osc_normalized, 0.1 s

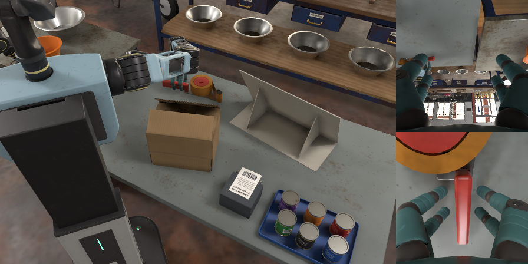R 501 -488 816, -1 0 -100, -82 57 1, 40, tips 19 -28 131, 19 28 131, -19 28 131, -19 -28 131. L 458 48 1085, 35 -45 -82, 80 60 1, 95, tips 18 56 131, 19 -56 131, -19 -56 131, -19 56 131. Base. Camera -734 -161 1839, 65 -22 -73, -33 -94 -1

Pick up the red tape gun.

[0.000, 0.000, 0.000, 0.000, 0.000, 0.000, 0.28, 0.000, 0.000, 0.000, 0.000, 0.000, 0.000, 0.000, 0.000, 0.000, 0.000, 0.000, 0.000, 0.000, 0.000, 0.000, 0.000, 0.000, 0.000, -0.72, 0.000, 0.000, 0.000, 0.000, 0.000, 0.000, 0.000, 0.000, 0.000, 0.000, 0.000, 0.000, 0.000, 0.000, 0.000]
